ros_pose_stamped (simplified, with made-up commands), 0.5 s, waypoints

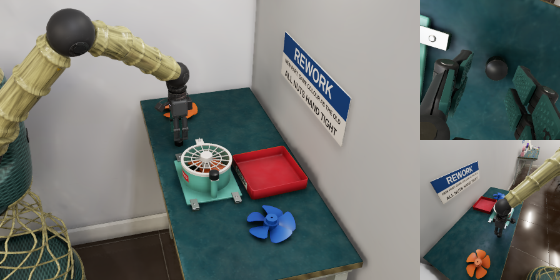R 718 -154 65, 0 0 -100, 11 99 0, 50. Camera 319 -1510 1025, 29 76 -58, 93 -36 0
pose: {position: {x: 0.7181, y: -0.1544, z: 0.0648}, orientation: {x: 0.054, y: 0.999, z: 0.001, w: 0.001}}
gripper: {position: 0.0503}

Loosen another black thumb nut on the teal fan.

pose: {position: {x: 0.7222, y: -0.2413, z: 0.1301}, orientation: {x: 0.516, y: 0.857, z: -0.002, w: 0.000}}
